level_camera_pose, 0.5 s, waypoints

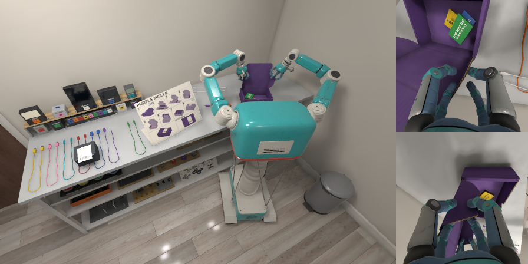R 595 783 1336, -35 91 20, -71 -12 -69, 29, tips 0 -22 123, 21 0 123, 0 21 123, -22 0 123. L 357 784 1331, 34 92 21, -55 38 -74, 30, tips 0 21 123, 22 0 123, 0 -23 123, -21 0 123. Base. Camera 973, 0 73 69, 100 0 0
R649696584465591520429488431029t500500500i500500500m500500500r500500500 L589696583534592521445538426030t500500500i500500500m500500500r500500500 B500500500

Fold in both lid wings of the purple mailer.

R647697582466592521426488434013t500509500i494500500m500493500r510500500 L591697581534592521444538426016t500493501i491500500m500508500r510500500 B500500501
